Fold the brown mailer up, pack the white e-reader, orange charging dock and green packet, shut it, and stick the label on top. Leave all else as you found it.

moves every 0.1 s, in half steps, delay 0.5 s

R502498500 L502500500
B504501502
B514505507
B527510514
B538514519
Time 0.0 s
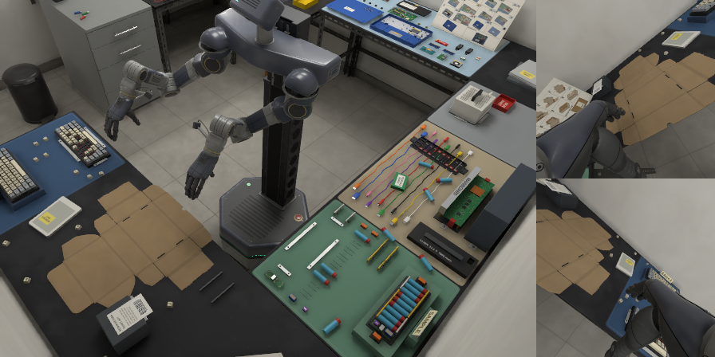C549 R367776548500600500436500423096t515488623i521606624m504606625r487607622l472604602e396777625 L447779484500600500564500577096t515512623i521394624m504394625r487393622l472396602e479779557

B546517523
B549518524
B546517523
B539514520
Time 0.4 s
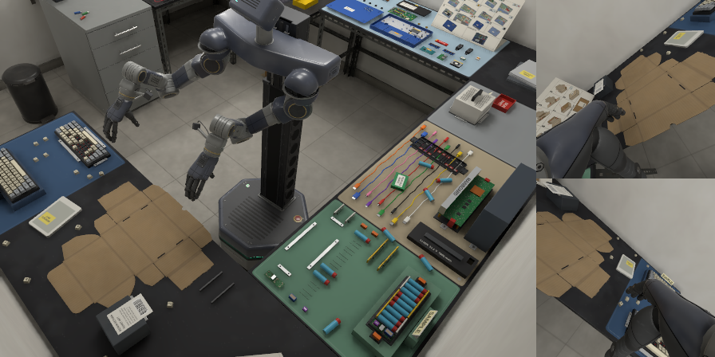C549 R366776541500600499438499422096t515488623i521606624m504606625r487607622l472604602e393777617 L448778478500600499562501579096t515512623i521394624m504394625r487393622l472396602e477779551

B530511516
L505494508 B518506510
hold
hold
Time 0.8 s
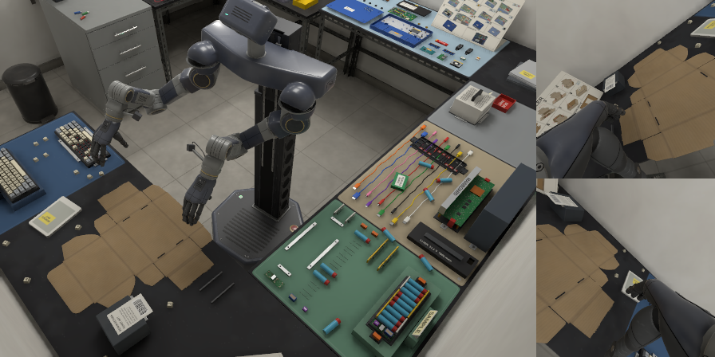C549 R362777504500600500445500417096t515488623i521606624m504606625r487607622l472604602e384776588 L449780449500600500555500583096t515512623i521394624m504394625r487393622l472396602e473779528

hold
hold
hold
hold
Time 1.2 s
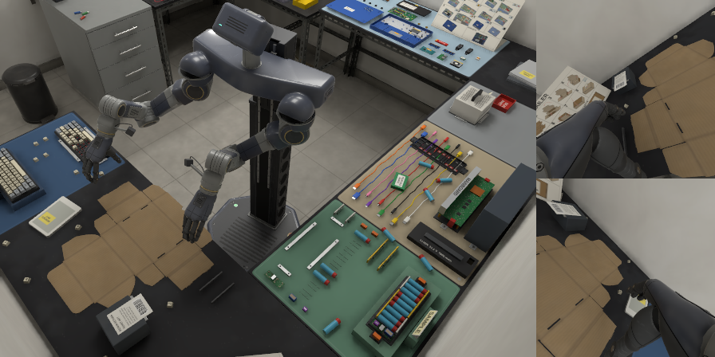C549 R362776495500600500447500415096t515488623i521606624m504606625r487607622l472604602e381777575 L451779441500600500553500585096t515512623i521394624m504394625r487393622l472396602e472779518

hold
hold
hold
L500498498
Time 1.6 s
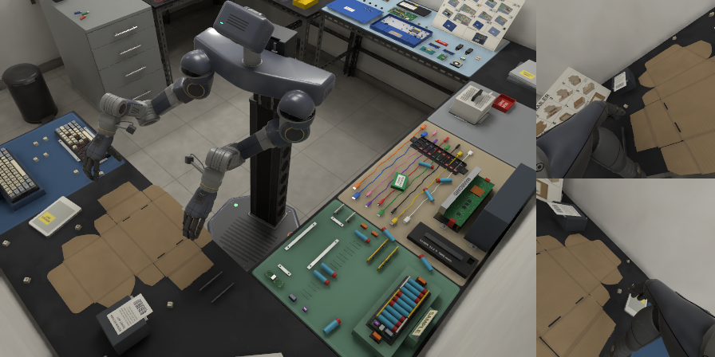C549 R362776495500600500447500415096t515488623i521606624m504606625r487607622l472604602e382777575 L450779442500600500553500585096t515512623i521394624m504394625r487393622l472396602e472779518

L495494492498502502500e499502490
L487484485496502506500e502504478
L478476478491504507500e504506468
L468470471489506509500e505506458
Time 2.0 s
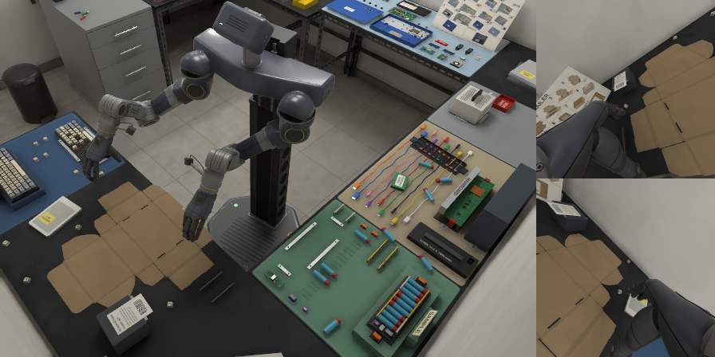C549 R362776495500600500447500416096t515488623i521606624m504606625r487607622l472604602e382777575 L450779442500600500553500585096t515512623i521394624m504394625r487393622l472396602e472779518

L462468467489508509500e508508446
L461468465489510509500e513510439
L459472465489510509500e519510433
L458480467491512507500e528512430
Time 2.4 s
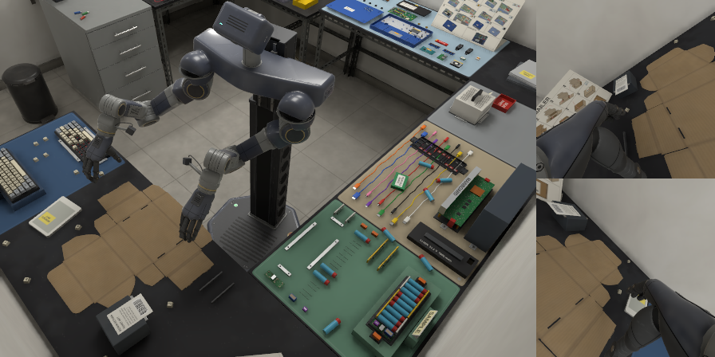C549 R362776495500600500447500416096t515488623i521606624m504606625r487607622l472604602e381776575 L447776438497600496555505583096t515512623i521394624m504394625r487393622l472396602e472780514

L462492469494512504500e534512428
L468506471498512502500e540512429
L476520474502510498500e545510431
L486536475506508496500e551510436
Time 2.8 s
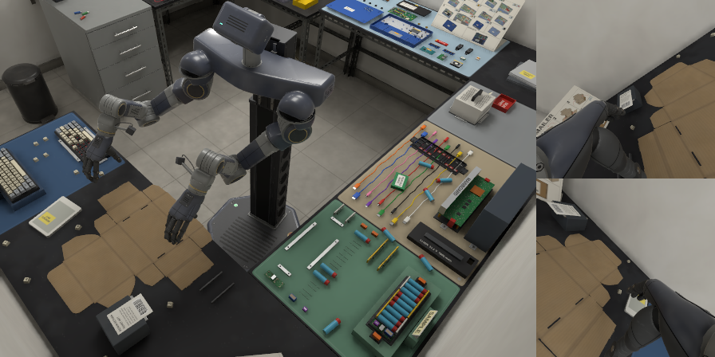C549 R362776495500600500447500416096t515488623i521606624m504606625r487607622l472604602e381777575 L436768430490599488561516578096t515512623i521394624m504394625r487393622l472396602e475782501

L494550477508508495500e553510444
L501558482513506493500e552508450
L509560485515502491500e549506458
L517560487515500491500e547504466
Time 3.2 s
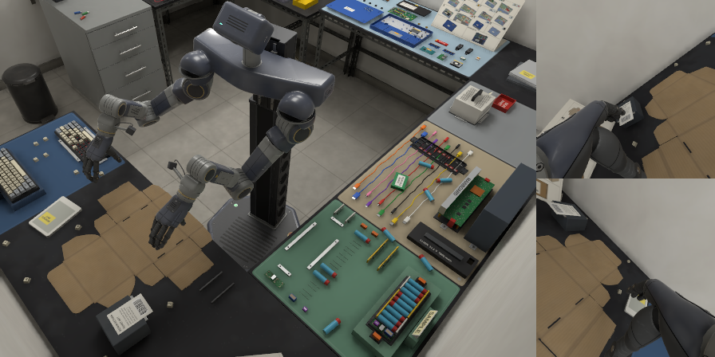C549 R362776495500600500447500416096t515488623i521606624m504606625r487607622l472604602e382777575 L429770424489599488567516573096t515512623i521394624m504394625r487393622l472396602e483784485

L519556491515498493500e542504473
L519546493512498495500e534504481
L516534495508498495500e525502486
L512520497e515500491
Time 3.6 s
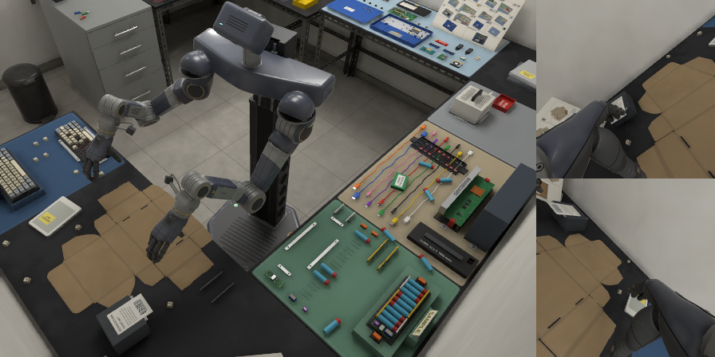C549 R362776495500600500447500416096t515488623i521606624m504606625r487607622l472604602e382777575 L429784419496600498570504571096t515512623i521394624m504394625r487393622l472396602e495786474

L508508499502500500500
hold
hold
hold
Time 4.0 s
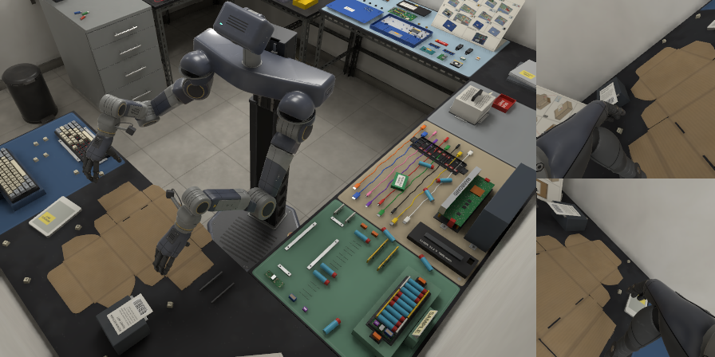C549 R362776495500600500447500416096t515488623i521606624m504606625r487607622l472604602e382777575 L433794418501600507569494572096t515512623i521394624m504394625r487393622l472396602e502786469

hold
L504498502
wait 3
R500502498 L502498500
R493510491498506500500e511516483
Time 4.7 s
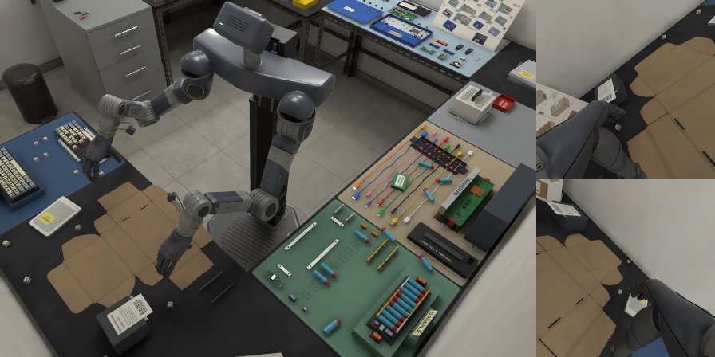C549 R362776495500600500447500416096t515488623i521606624m504606625r487607622l472604602e382777575 L433795418501600507569494572096t515512623i521394624m504394625r487393622l472396602e503787469

R483526483496514496500e529538464
R477546480496518494500e546552455
R479564486502520494500e556554456
R486570495507520492500e555548464
R494558502506516494500e542534475
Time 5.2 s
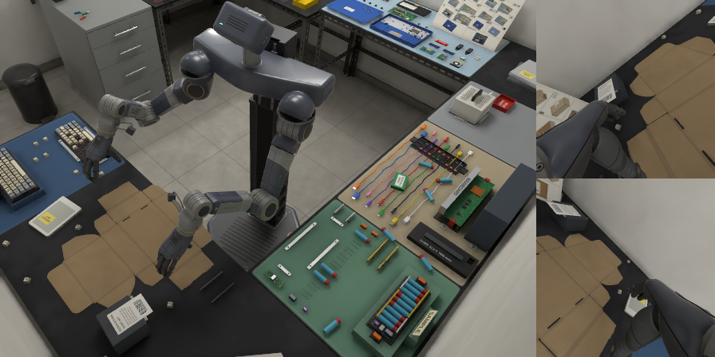C549 R361777494500600499445499417096t515488623i521606624m504606625r487607622l472604602e383778574 L433794418501600507569494572096t515512623i521394624m504394625r487393622l472396602e503787469

R500532504504508498500e523518488
R502510502
hold
R502498500500500500500
